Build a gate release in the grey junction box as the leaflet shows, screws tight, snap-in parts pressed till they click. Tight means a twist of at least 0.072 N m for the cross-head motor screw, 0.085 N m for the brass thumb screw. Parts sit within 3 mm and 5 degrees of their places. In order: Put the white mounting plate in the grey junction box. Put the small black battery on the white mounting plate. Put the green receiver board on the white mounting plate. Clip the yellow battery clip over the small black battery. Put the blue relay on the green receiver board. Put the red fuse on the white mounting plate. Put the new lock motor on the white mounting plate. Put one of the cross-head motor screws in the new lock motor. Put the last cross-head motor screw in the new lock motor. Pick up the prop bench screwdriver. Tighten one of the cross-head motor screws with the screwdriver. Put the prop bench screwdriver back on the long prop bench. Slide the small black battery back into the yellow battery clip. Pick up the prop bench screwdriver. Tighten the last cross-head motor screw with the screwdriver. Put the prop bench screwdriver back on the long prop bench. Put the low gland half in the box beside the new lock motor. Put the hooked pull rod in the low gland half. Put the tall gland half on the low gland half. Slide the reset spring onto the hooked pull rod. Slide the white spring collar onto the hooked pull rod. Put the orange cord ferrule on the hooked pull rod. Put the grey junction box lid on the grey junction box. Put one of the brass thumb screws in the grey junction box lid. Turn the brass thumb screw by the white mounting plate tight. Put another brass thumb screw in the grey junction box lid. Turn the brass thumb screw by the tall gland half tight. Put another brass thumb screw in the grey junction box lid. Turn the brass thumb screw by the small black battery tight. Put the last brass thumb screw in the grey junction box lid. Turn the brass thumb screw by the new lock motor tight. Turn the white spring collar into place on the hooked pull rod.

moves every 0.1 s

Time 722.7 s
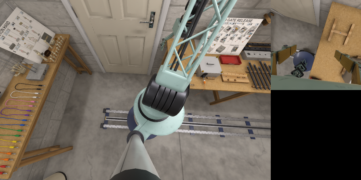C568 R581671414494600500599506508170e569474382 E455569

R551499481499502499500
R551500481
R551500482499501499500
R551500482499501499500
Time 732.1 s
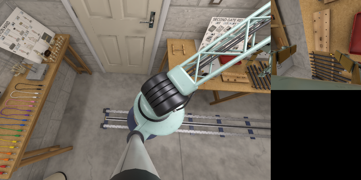C568 R741673361513588454523543587169e652523356 E455569

R506493498488473504460
R507495499488473504460
R507496499488473505460
R507496499488473505460
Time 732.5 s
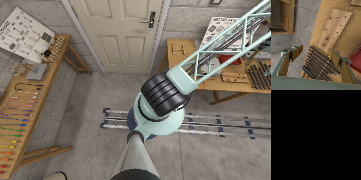C568 R744671360527581448483557580114e649521359 E455569

R507498499488473505460
R506499500488473506460
R506500500488474506460
R506500500487474506460
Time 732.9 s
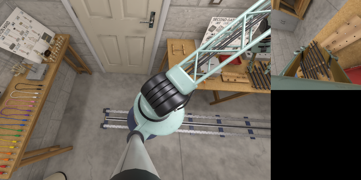C568 R747670360541575448449566555057e646519361 E455569

R507502501487474506462
R507503501487474506500
R506503501488476506500
R503502501493485503500
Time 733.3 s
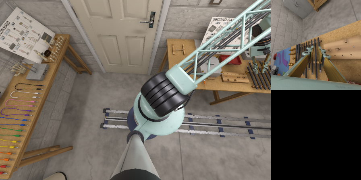C568 R749671361552570451429567521019e645519362 E455569

R501500500
R500499500500499500500
hold
R500500500
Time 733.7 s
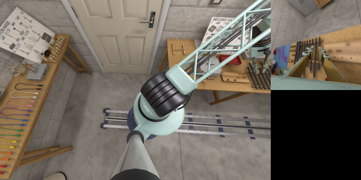C568 R750672361555569453426567512019e645518362 E455569

R501501500499499500500
R503502501494490503500
R505504502489480505500
R506506503486475506500
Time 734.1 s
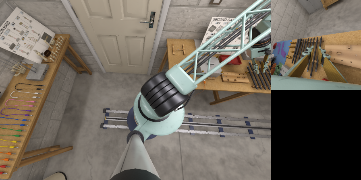C568 R751673361559568456423564495019e645518362 E455569

R506507504486474506500
R506508505486474506500
R505508505486474505500
R505509506485474505500
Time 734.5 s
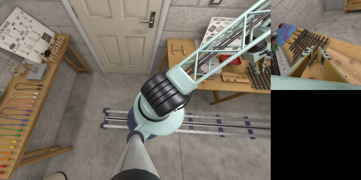C568 R754675363567565464427552457019e647519360 E455569

R505510507485475505500
R505511508486475505500
R504512509486474505500
R504513509485474505500
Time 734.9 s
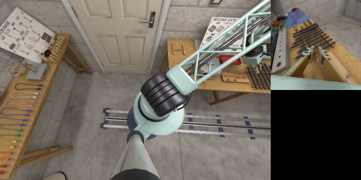C568 R756680366573564476447532422019e649521358 E455569

R504514510485474504500
R503515510486475504500
R502513511488476503500
R502510510490481502500
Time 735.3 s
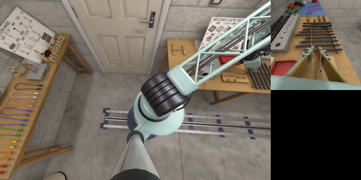C568 R757686371576565489479509403019e652524355 E455569

R501508506493487502500
R501504503497493501500
hold
hold
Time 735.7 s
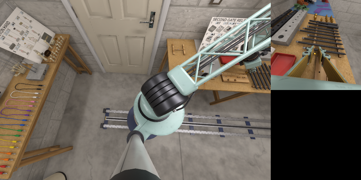C568 R758689373576565496496499400019e654525354 E455569

hold
R500505500
R500511500
R500513500
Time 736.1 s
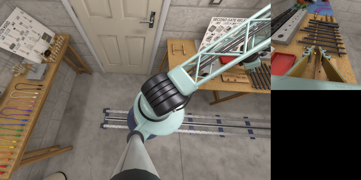C568 R758691373575566496496499400019e655526354 E455569

R500510500
R500507500
R500507500
hold
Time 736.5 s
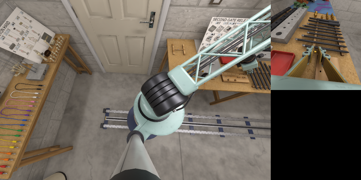C568 R758695373576565496495499400019e656530355 E455569

hold
R500500500
hold
R500501500500499500489
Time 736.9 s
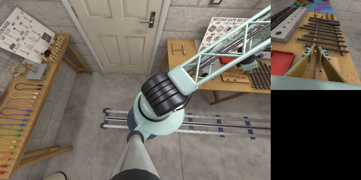C568 R758695373576565496496500400019e656530355 E455569

hold
R500500500
hold
hold
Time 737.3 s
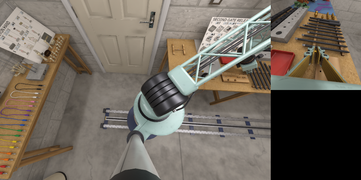C568 R758695373576565497496500400009e656530355 E455569

hold
R500492500500500500497
R499485501
R492485505
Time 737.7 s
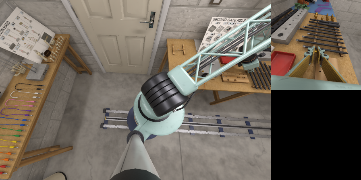C568 R757691373576565497497500400009e655527354 E455569

R486490511
R479494516
R475499519
R476502519
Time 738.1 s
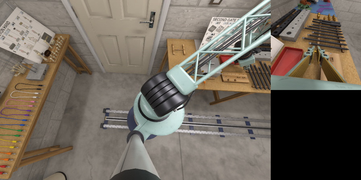C568 R747689380576565497497500400009e650523360 E455569

R480504515
R488507509
R495511504
R499513501
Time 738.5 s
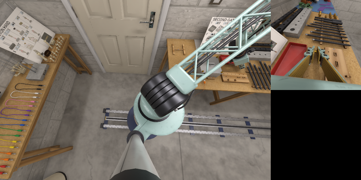C568 R743692384576565497496499400009e647525365 E455569

R500511501501500501500
R500506501
hold
hold
hold
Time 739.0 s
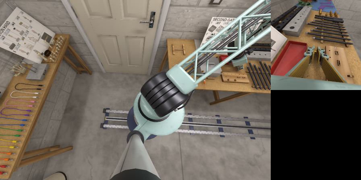C568 R743695384575566497496500400009e648528366 E455569

R500500500500500500513
hold
hold
hold
